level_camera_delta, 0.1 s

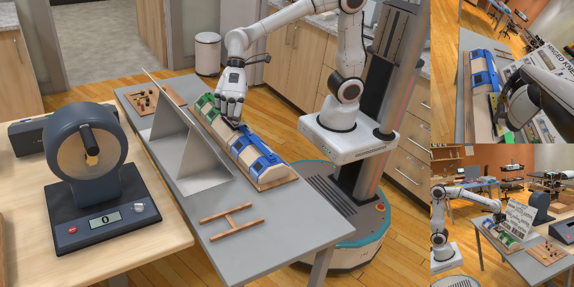R 92 731 1151, 1 100 -3, -19 -3 -98, 11, tips 24 42 155, 25 88 157, 9 62 99, -14 58 88, -31 57 79. Base. Camera 825, 1 59 81, 100 -2 0

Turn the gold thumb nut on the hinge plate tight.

R500500500500500500505t496497500i504503500m500500501r500500500l500500500
